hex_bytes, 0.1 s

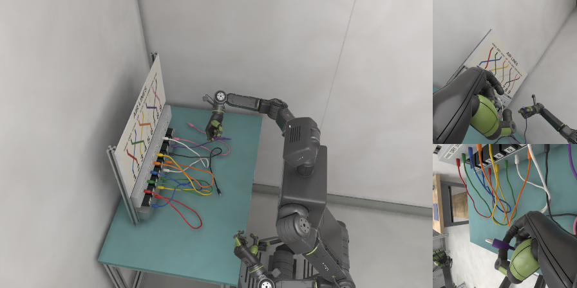R -21 1516 1290, 32 10 -94, -66 73 -14, 2, tips 19 33 107, 19 56 109, 7 45 62, -10 44 55, -22 42 51. L 100 1496 786, 10 -9 99, 87 49 -4, 17, tips 17 -25 106, 17 -69 108, 6 -44 75, -10 -40 66, -21 -39 59. Base. Camera 1746, -1 77 64, 100 2 0

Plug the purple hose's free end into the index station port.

8938A27E172182F931FFF80181A7E68057EC7E580080080E800800800800800800800800800800800800D29800800800800800800800800800800800800800800800800800800
